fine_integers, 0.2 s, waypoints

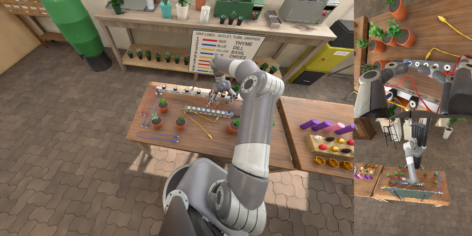R 607 208 163, -21 -55 -81, -40 80 -44, 21, tips 0 -23 158, 30 120 161, 0 21 160, -30 125 157. Base. Head 35 61. Camera -6 195 857, 40 28 -87, 57 -82 0
60677,20751,16325,4832,-26700,7541,2123,0,-2338,15827,3034,11982,16124,0,2115,15983,-3034,12475,15682,0,0,0,6123,10613

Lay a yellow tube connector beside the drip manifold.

60976,20710,16712,4673,-26803,7782,2101,0,-2384,15797,3034,12363,15755,0,2128,15976,-3034,12706,15552,-2,0,4,6124,10613
